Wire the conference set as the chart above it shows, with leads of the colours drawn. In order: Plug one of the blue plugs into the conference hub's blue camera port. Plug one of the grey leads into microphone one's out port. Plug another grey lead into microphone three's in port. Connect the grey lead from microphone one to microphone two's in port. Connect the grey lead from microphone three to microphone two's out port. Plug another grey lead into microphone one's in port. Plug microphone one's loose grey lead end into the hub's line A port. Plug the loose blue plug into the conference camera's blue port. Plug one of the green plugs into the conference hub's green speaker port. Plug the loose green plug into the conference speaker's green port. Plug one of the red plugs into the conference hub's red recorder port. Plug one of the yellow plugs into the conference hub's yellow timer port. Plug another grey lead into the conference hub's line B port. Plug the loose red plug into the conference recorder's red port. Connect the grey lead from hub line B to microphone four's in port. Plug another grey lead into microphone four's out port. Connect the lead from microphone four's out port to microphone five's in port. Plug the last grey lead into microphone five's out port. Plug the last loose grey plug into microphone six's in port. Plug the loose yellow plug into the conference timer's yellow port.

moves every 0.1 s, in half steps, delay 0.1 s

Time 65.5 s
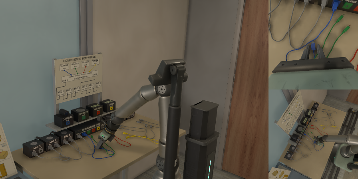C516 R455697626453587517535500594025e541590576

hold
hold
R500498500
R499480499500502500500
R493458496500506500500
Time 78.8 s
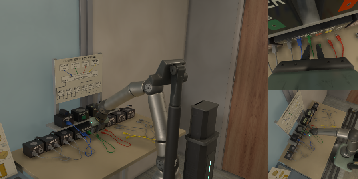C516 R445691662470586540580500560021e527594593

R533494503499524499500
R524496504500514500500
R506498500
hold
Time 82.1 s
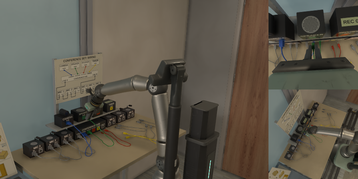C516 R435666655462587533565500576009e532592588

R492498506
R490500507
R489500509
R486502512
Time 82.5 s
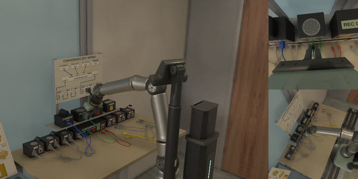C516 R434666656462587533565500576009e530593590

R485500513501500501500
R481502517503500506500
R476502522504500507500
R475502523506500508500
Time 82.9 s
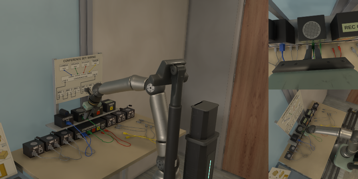C516 R432666658462587532565500576009e529594592

R475502523
hold
R474502522
hold
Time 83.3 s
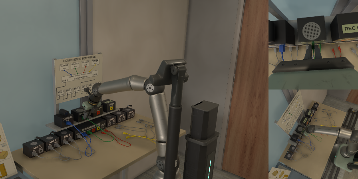C516 R432666658463587532565500576009e528594593

hold
R475502520
R488502510506500506500
R500500500503500503500
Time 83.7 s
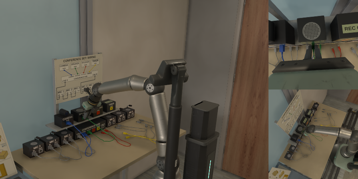C516 R432666658463587532565500576009e528594593

R503500497500500503500
hold
hold
R500500500
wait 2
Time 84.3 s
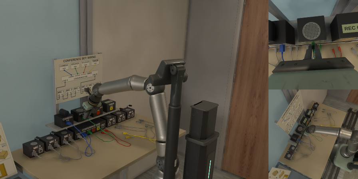C516 R432666658462587533565500576009e529594592

hold
R500500500500500500512
hold
R501498499
R511482503500498500500
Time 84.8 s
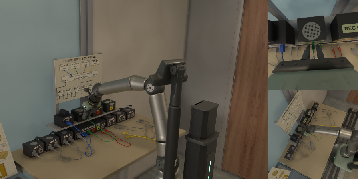C516 R432666658462587532565500576021e528594592

R527464506500496500500
R550468528500494500500
R568486553500490500500
R578500566500488500500
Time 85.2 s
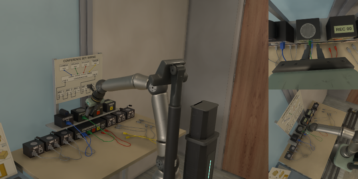C516 R438660660461586532563500577021e533592589

R578506566500490500500
R564534552500490500500
R542570534501488499500
R522592518501488499500
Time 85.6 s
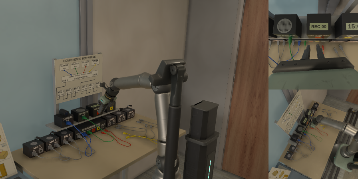C516 R454663674458586528557501583021e537592591

R507600507500490500500
R500592500500492500500
R500574500500494500500
R501544499
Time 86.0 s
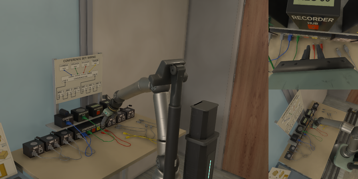C516 R457684676456586525550500587021e535594599

hold
hold
hold
hold
hold
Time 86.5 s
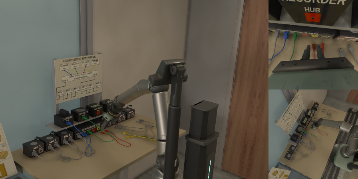C516 R457689676456587524549500587021e535595601

R500520500500498500500
R500538500500496500500
R500538500
R501530499
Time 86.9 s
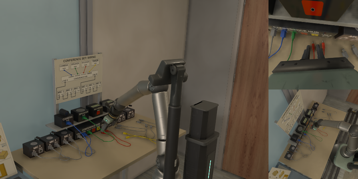C516 R457695676456587523547500588021e534596604

R501518501
hold
R500498500
hold
R500500500500500500479
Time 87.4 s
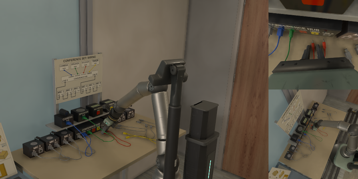C516 R457698676456587523547500588021e534597606

hold
hold
hold
R501496499
R500482492500504500500
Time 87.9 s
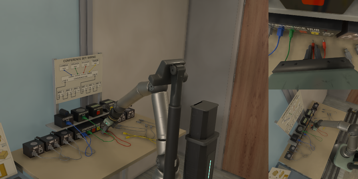C516 R457698676456587523547500588009e534597606

R494470483500510500500
R481474474500518500500
R468486470500526500500
R461498480500524500500
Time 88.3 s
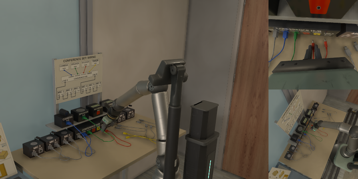C516 R455693672457586527554500584009e533595600

R464508494500518500500
R477508501500510500500
hold
hold
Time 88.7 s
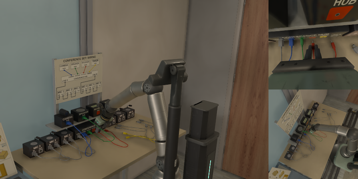C516 R448693670462586532565500576009e527596598

hold
R497500503
R493500507
R492500509
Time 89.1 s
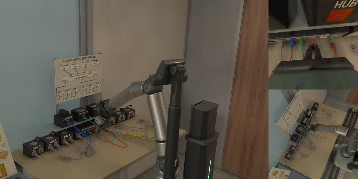C516 R448693670462586533565500576009e527596598

R489500509
R488500510
R485500513
R481502517504500504500
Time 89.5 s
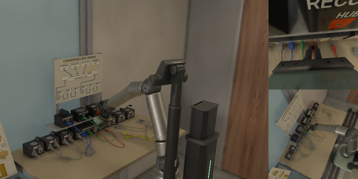C516 R446694672462587532565500576009e525597600

R476502519506500506500
R476502519506502506500
R475502520506502508500
R474502522
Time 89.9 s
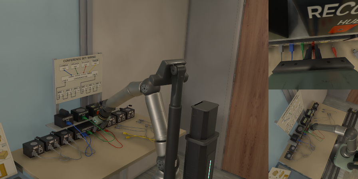C516 R444694673462587533565500576009e523597601

hold
hold
R488500510504500504500
R500500500501500501500
R503500497500500500500
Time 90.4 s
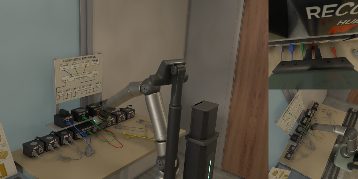C516 R444694673462587533565500576009e524597600

hold
hold
R500500500500500500500
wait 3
R500500500500500500512
hold
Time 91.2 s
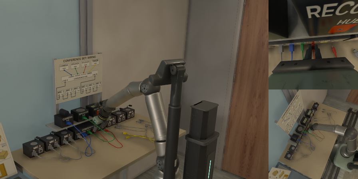C516 R444694673462587533565500576009e524597600

R501500499
R521494487500498500500
R546486475500494500500
R573484484500488500500
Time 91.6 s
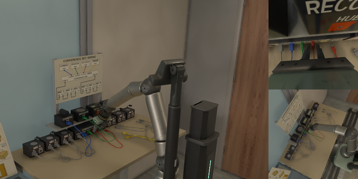C516 R446693672462587532565500576021e525596599

R592490502499482499500
R602492514499478499500
R602496520500478500500
R601498524500478500500
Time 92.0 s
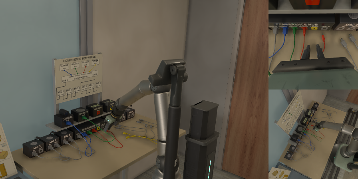C516 R465690671458587527555500584021e538593594

R598498524500478500500
R588498520500482500500
R571498515501488499500
R543498510501492499500
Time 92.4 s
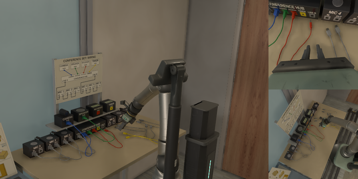C516 R487690676454586521542500591021e544592593

hold
R501500501
hold
R500502500
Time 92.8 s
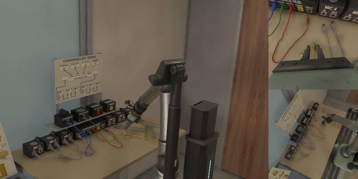C516 R493689677454587520538500592021e546592592

R501516499499508499500
R503534497499516499500
R503538497500514500500
R501532499
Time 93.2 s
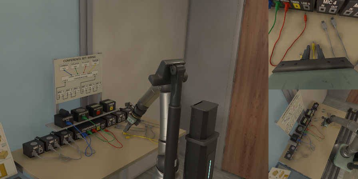C516 R493694676456587522545500589021e545592593

R501520499
hold
hold
hold
R500500500500500500479
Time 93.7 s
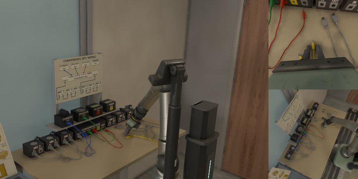C516 R493698676456587523546500589021e545592595

hold
hold
hold
R497492500
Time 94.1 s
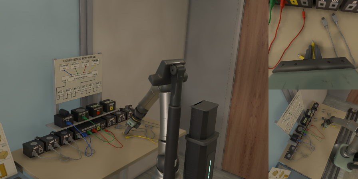C516 R493698676456587523546500589009e545592595

R490474496500502500500
R472466492500506500500
R440476493500512500500
R415490496500514500500
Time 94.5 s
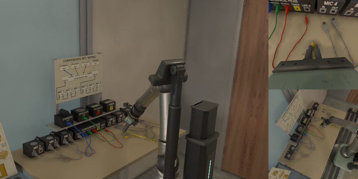C516 R488693675457587524549500587009e544592592

R407498497500516500500
R405500498500516500500
R405500501500516500500
R414504506500516500500
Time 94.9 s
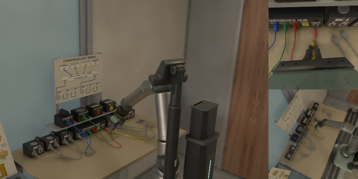C516 R468692675460587529559500581009e538593595

R431508514500512500500
R454510517500508503500
R479506510
hold
